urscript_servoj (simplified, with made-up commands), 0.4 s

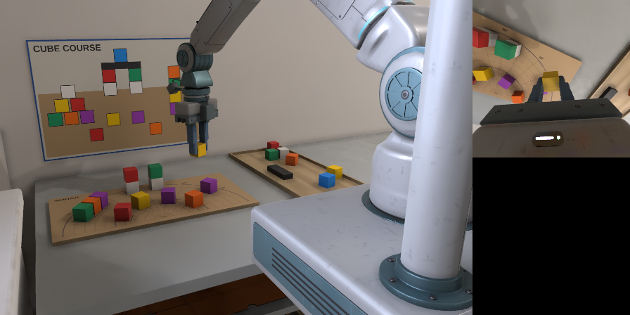R joints -4 49 13 83 -13 49 -8, 645 120 103, 0 0 -100, 47 -88 1, 29. Torso joints 537. Base. Camera -318 469 382, 87 -41 -29, -43 -90 -1
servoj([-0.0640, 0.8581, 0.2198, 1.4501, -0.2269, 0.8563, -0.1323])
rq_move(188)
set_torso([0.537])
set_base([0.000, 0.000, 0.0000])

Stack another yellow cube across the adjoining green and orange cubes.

servoj([-0.2088, 0.8426, 0.2496, 1.4625, -0.2486, 0.8586, -0.0878])
rq_move(253)
set_base([0.000, 0.000, -0.0001])
